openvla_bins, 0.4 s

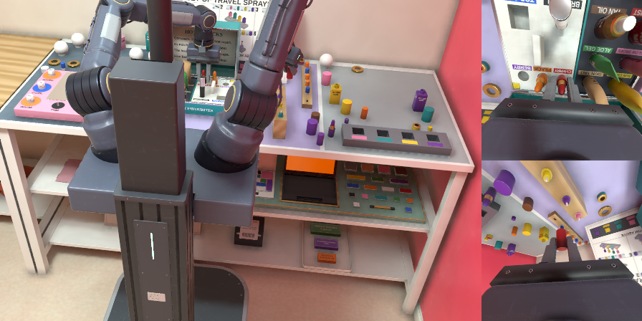R 161 -297 1712, 30 37 88, -82 -37 44, 20. L -131 -293 1863, -4 80 60, -100 -9 5, 20. Base. Camera 1749, 5 -79 -61

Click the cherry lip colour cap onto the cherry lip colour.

128 128 128 128 128 128 1 128 129 129 128 128 128 70 128 128 128
